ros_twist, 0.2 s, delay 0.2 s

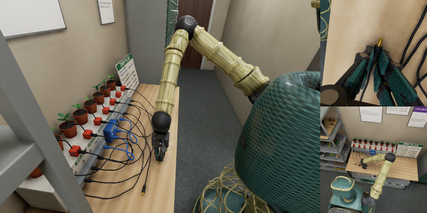R 554 3 20, -1 0 -100, 100 6 -1, 12. Base. Camera 488 494 652, 13 -82 -55, -98 -17 3

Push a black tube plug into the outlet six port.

twist: {linear: {x: 0.036, y: -0.055, z: 0.176}, angular: {x: 0.00, y: 0.00, z: -0.30}}
gripper: {position: 0.000}
cmd_vel: {linear: {x: 0.000, y: 0.000}, angular: {z: 0.00}}
